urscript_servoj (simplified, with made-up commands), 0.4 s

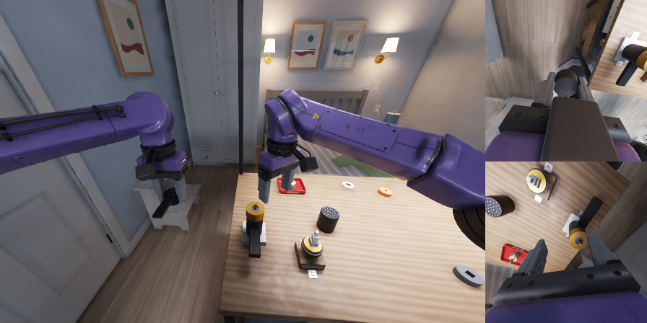R joints 129 21 78 80 82 123 155, 489 -62 214, 0 0 -100, -63 78 0, 74. L joints 156 38 46 97 -7 -112 77, 456 210 212, 0 0 -100, 0 -100 0, 41. Torso joints 561. Base. Camera 141 7 502, 87 5 -50, 6 -100 0
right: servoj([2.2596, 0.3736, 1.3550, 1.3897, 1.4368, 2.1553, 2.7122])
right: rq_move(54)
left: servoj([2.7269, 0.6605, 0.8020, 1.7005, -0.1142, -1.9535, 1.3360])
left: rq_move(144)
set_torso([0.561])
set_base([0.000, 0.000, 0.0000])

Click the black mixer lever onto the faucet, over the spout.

right: servoj([2.4298, 0.7272, 1.2573, 1.6586, 1.3979, 2.2671, 2.3686])
left: servoj([2.5705, 0.3049, 0.9263, 1.4508, -0.0358, -1.8605, 1.3882])
left: rq_move(171)
set_base([0.000, 0.000, -0.0005])
